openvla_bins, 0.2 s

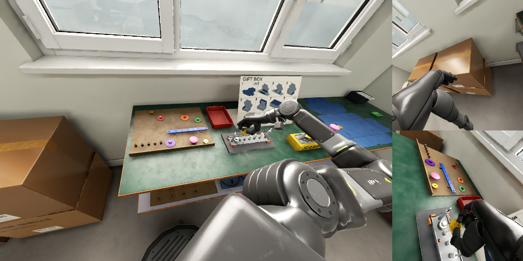R 250 7 678, -17 67 72, -83 -49 26, 2, tips 18 34 106, 19 58 108, 7 45 63, -10 43 56, -22 41 51. L -477 168 205, -10 68 73, 71 56 -43, 96, tips 15 12 123, 21 -106 124, 4 -106 125, -13 -107 122, -28 -104 102. Base. Head -46 41. Camera 560, 10 -68 -73

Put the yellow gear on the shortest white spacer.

128 134 135 128 128 128 0 128 128 128 128 128 128 128 128 128 128 128 128 128 128 128 128 128 128 128 128 128 255 128 128 128 128 128 128 128 128 128 128 128 128 128 128 128 128 128 128 128 128
